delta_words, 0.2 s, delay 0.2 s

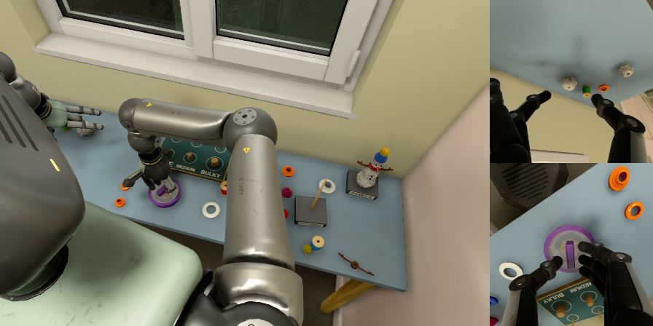R -216 813 479, 1 100 2, -78 -1 63, 24, tips 0 -23 144, 23 19 146, 0 19 146, -23 19 147. L -511 713 615, -10 91 40, -96 1 -27, 64, tips 0 41 145, 23 -102 129, 0 -40 146, -23 -102 129. Camera 874, 4 82 57, 100 -5 0

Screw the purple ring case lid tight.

R right 15 up 51 near 8 tipaway 9 ccw 7 tipleft 4 open 38t500481501i500519501m500520500r500520500 L down 1 open 1t500500500i500499500m500500501r500500500
